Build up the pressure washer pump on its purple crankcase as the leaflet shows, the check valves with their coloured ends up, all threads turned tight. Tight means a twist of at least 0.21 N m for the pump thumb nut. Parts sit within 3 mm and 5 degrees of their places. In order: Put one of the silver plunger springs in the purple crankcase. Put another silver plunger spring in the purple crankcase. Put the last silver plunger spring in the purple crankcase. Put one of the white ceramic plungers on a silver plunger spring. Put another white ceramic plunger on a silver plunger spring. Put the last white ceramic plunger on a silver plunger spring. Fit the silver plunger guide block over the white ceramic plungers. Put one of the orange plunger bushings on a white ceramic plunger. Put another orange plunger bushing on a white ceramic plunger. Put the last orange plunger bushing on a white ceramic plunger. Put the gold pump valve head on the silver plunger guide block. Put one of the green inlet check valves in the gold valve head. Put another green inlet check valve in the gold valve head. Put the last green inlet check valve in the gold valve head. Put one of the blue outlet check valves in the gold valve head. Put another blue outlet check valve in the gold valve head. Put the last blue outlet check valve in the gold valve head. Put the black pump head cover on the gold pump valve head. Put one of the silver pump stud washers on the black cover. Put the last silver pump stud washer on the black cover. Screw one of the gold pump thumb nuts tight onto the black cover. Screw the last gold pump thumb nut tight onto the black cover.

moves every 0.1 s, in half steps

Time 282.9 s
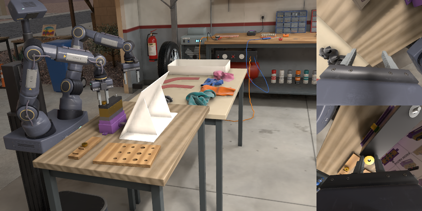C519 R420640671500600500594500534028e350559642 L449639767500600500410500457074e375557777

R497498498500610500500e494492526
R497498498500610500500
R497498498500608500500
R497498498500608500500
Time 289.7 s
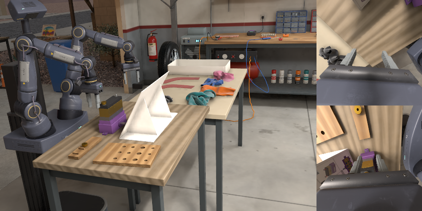C519 R408641657500600500408500539040e336553662 L449639767500600499410500457074e375557777

R479530450500400500500
R480530451500396500500
R484530453500394500500
R487530452500394500500
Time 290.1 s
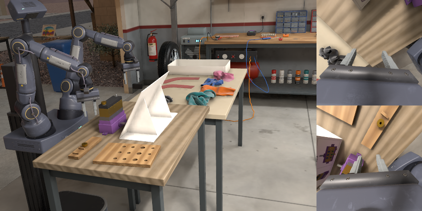C519 R405647646500600500407500462040e335554651 L449639767500600499410500457074e375557777

R488532451500392500500
R488534451500392500500
R489532452500396500500
R488534453500400500500
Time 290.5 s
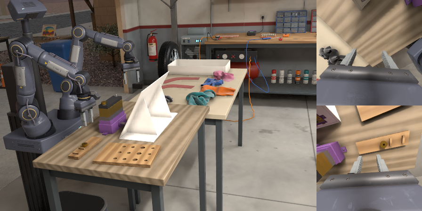C519 R403655636500600500462500408040e336555644 L449639767500600499410500457074e375557777

R488534453500402500500e513506482
R488534458500408500500
R489532461500414500500
R488530465500422500500
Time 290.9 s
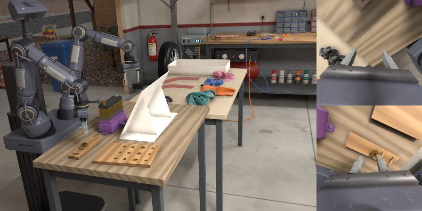C519 R401662627499600500527500404040e339557639 L449639767500600500410500457074e375557777

R488526470498430499500
R490522478499444497500
R491518483500454500500
R493516489500468500500
